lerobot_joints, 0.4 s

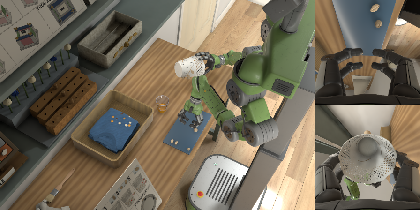R joints 50 -10 54 6 137 -135 105, 438 -246 162, 57 81 14, 2 15 -99, 112, tips 18 -65 147, 18 64 147, -18 64 147, -18 -62 147. L joints -35 -53 81 63 31 -127 80, 310 108 106, -1 30 -95, -100 -2 0, 19, tips 18 18 130, 18 -18 131, -18 -18 130, -18 18 130. Torso joints 824. Base. Camera -22 1138 1606, 28 -55 -78, -87 -49 3
{"right_j1.pos": 49.7, "right_j2.pos": -9.6, "right_j3.pos": 54.1, "right_j4.pos": 6.5, "right_j5.pos": 137.2, "right_j6.pos": -134.9, "right_j7.pos": 105.4, "right_grip.pos": 89, "right_thumb_x.pos": 18.4, "right_thumb_y.pos": -64.5, "right_thumb_z.pos": 147.0, "right_index_x.pos": 18.4, "right_index_y.pos": 63.5, "right_index_z.pos": 147.0, "right_middle_x.pos": -18.4, "right_middle_y.pos": 63.6, "right_middle_z.pos": 147.0, "right_ring_x.pos": -18.4, "right_ring_y.pos": -62.3, "right_ring_z.pos": 147.0, "left_j1.pos": -35.3, "left_j2.pos": -52.8, "left_j3.pos": 80.6, "left_j4.pos": 63.3, "left_j5.pos": 30.8, "left_j6.pos": -126.6, "left_j7.pos": 80.0, "left_grip.pos": 15, "left_thumb_x.pos": 18.1, "left_thumb_y.pos": 17.5, "left_thumb_z.pos": 130.3, "left_index_x.pos": 18.4, "left_index_y.pos": -17.9, "left_index_z.pos": 130.6, "left_middle_x.pos": -18.4, "left_middle_y.pos": -17.9, "left_middle_z.pos": 130.3, "left_ring_x.pos": -18.4, "left_ring_y.pos": 17.6, "left_ring_z.pos": 130.4, "t1.pos": 823.5, "forward.pos": 0.0, "left.pos": 0.0, "turn_left.pos": 0.0}

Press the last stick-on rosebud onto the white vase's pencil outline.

{"right_j1.pos": 49.7, "right_j2.pos": -9.3, "right_j3.pos": 54.1, "right_j4.pos": 5.6, "right_j5.pos": 137.5, "right_j6.pos": -135.1, "right_j7.pos": 107.2, "right_grip.pos": 77, "right_thumb_x.pos": 18.4, "right_thumb_y.pos": -38.5, "right_thumb_z.pos": 150.0, "right_index_x.pos": 20.4, "right_index_y.pos": 21.5, "right_index_z.pos": 148.0, "right_middle_x.pos": -16.4, "right_middle_y.pos": 19.5, "right_middle_z.pos": 148.0, "right_ring_x.pos": -16.4, "right_ring_y.pos": -25.3, "right_ring_z.pos": 148.0, "left_j1.pos": -21.5, "left_j2.pos": -60.4, "left_j3.pos": 75.1, "left_j4.pos": 67.2, "left_j5.pos": 25.5, "left_j6.pos": -117.4, "left_j7.pos": 83.3, "left_grip.pos": 16, "left_thumb_x.pos": 18.1, "left_thumb_y.pos": 17.6, "left_thumb_z.pos": 130.3, "left_index_x.pos": 18.4, "left_index_y.pos": -17.6, "left_index_z.pos": 130.8, "left_middle_x.pos": -18.4, "left_middle_y.pos": -18.1, "left_middle_z.pos": 130.2, "left_ring_x.pos": -18.4, "left_ring_y.pos": 17.7, "left_ring_z.pos": 130.3, "t1.pos": 823.5, "forward.pos": -0.1, "left.pos": 0.0, "turn_left.pos": 0.0}
